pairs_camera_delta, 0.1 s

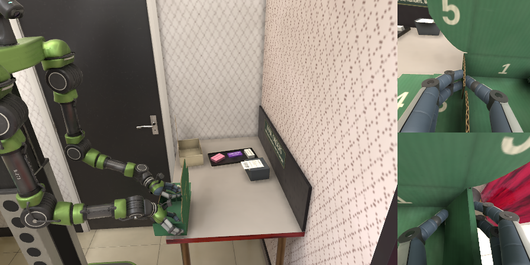R -84 426 1171, 77 63 12, -4 24 -97, 37, tips 0 -37 145, 12 23 147, -12 11 147. L -104 317 1359, 95 32 7, -9 45 -89, 0, tips 0 7 145, 12 -7 147, -12 -7 146. Base. Camera 1797, -6 -89 -45

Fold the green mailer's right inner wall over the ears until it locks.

R: position x=+0 y=-1 z=-2 rotation rx=+8.8 ry=+0.7 rz=-3.7 grip=-37 thumb thumb_x=+0 thumb_y=+26 thumb_z=-8 index index_x=+0 index_y=-19 index_z=-7 middle middle_x=+0 middle_y=-18 middle_z=-10 | L: position x=+0 y=+1 z=+1 rotation rx=+0.2 ry=+0.3 rz=-0.5 thumb thumb_x=+0 thumb_y=-23 thumb_z=-13 index index_x=+0 index_y=+26 index_z=-15 middle middle_x=+0 middle_y=+19 middle_z=-10 | base forward=+0 left=+0 turn_left=+0.0
